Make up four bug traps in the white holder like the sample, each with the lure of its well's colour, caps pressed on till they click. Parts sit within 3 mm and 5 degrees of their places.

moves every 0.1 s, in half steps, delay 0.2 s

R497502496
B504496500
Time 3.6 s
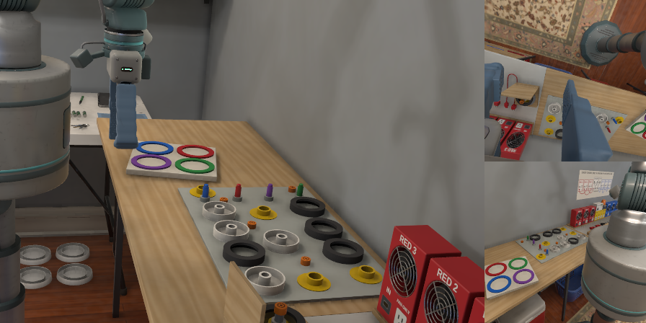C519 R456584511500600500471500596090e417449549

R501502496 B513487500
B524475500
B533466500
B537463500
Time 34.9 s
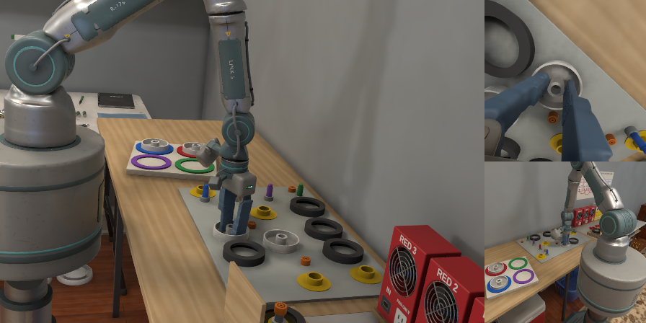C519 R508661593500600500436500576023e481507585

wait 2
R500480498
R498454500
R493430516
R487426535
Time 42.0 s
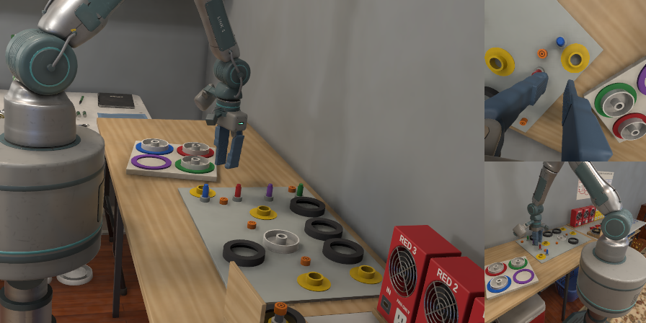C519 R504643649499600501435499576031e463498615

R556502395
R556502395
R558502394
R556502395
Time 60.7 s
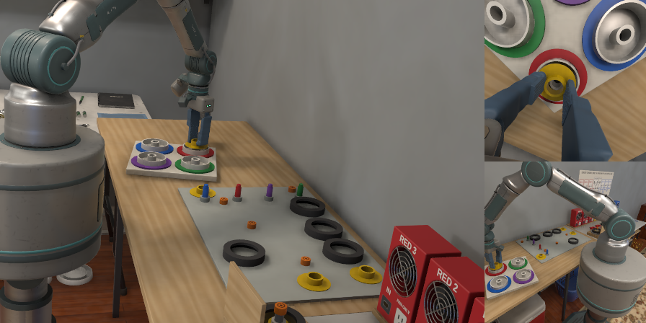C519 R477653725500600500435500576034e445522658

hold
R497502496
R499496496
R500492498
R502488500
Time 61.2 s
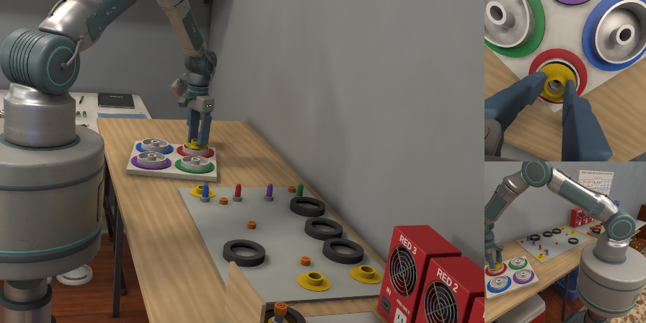C519 R477653725500600500435500576034e445522658

hold
R502496498
hold
hold
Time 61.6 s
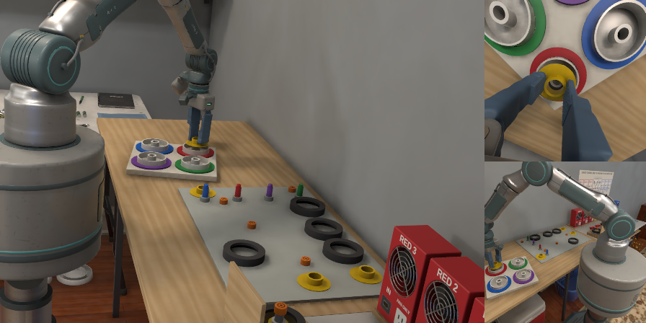C519 R478651726500600500435500576034e445521658

hold
hold
hold
R497500496
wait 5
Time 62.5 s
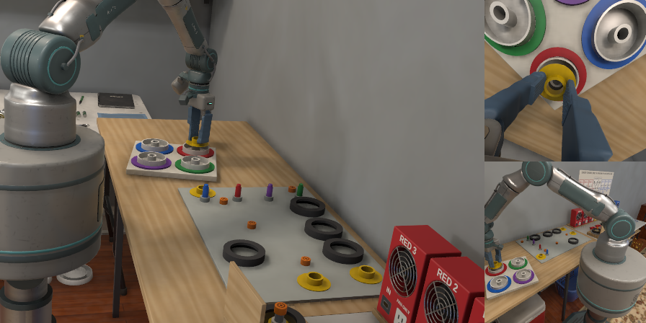C519 R477651726500600500435500576034e444521658

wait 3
R497502495
R495504495
R495504495
R497506496
R499508496
R499508496
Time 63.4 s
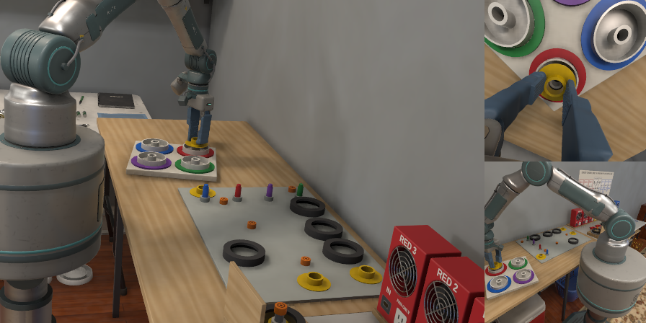C519 R477652726500600500435500576034e444521658

R499508496
R497508496
hold
hold
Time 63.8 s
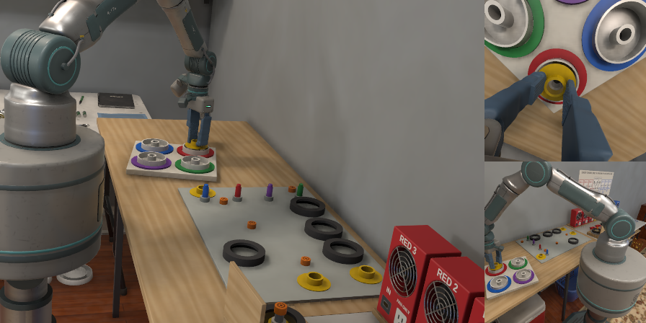C519 R477654725500600500435500576034e445522658

R499500496
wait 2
R499506496
R499510496
R499514496
R500510498
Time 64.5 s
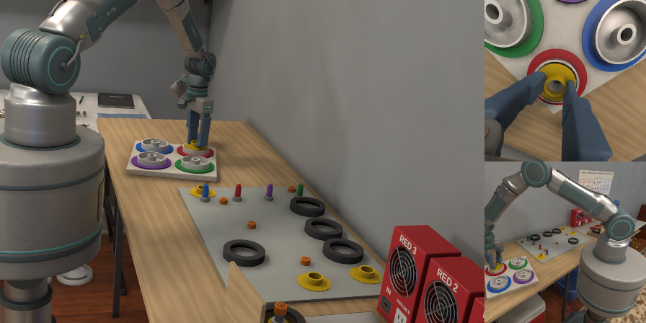C519 R477655725500600500435500576034e445523659

R499506496
hold
hold
hold
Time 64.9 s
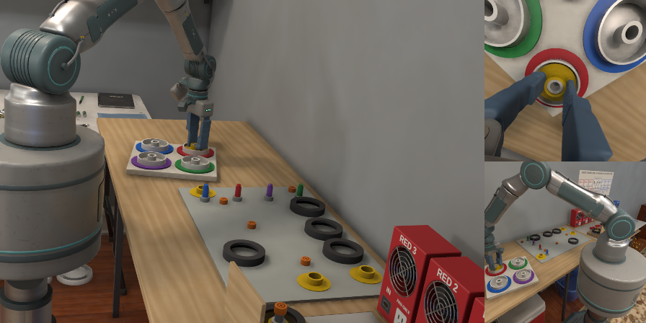C519 R477656725500600500435500576034e445524659

R496500499500500500510
R496500501500500500504
R496500501
hold
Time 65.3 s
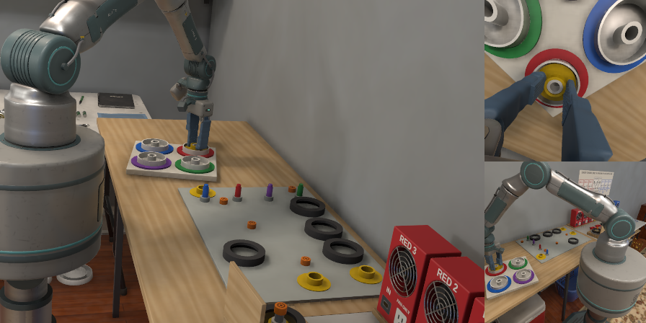C519 R477656726500600500436500576044e445524659

hold
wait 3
R499478496
R499454496
R499438494
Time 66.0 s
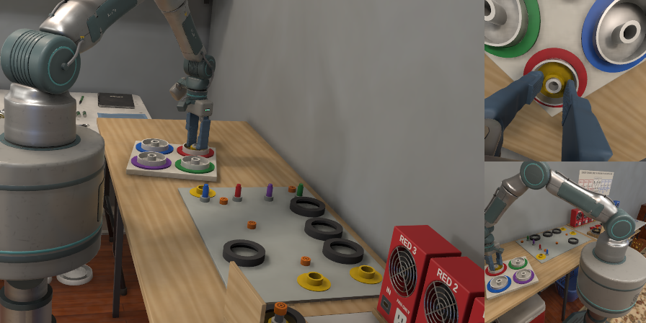C519 R476655726500600499436500576038e445524659

R501444485500500502507
R516454458
R530464427
R541478400500500500500
